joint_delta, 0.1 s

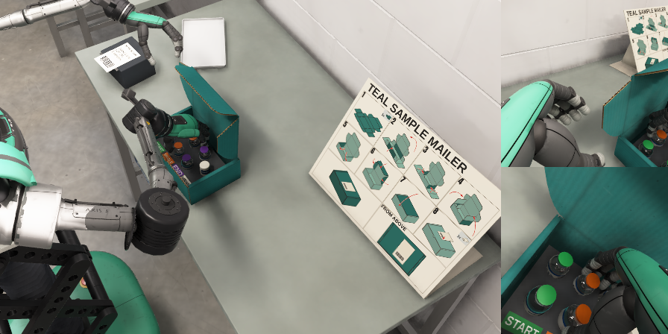R joints 69 25 -93 102 27 -73 83, 469 23 871, 2 2 -100, 100 9 2, 71, tips 15 5 125, 21 91 125, 4 91 125, -12 85 122, -27 87 110. L joints 24 56 -19 98 97 -50 2, 520 217 1004, -3 -65 -76, -95 26 -18, 52, tips 15 -13 125, 21 -80 126, 4 -80 126, -12 -81 122, -27 -83 109. Torso joints 317. Base. Camera 166 -848 1947, 30 53 -79, 86 -51 -1

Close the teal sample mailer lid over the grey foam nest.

R497501497499494504503485t503539493i499474498m502487498r500500500l499501499 L548432486410494520516499t500500500i500500500m500499500r500500500 B500500500
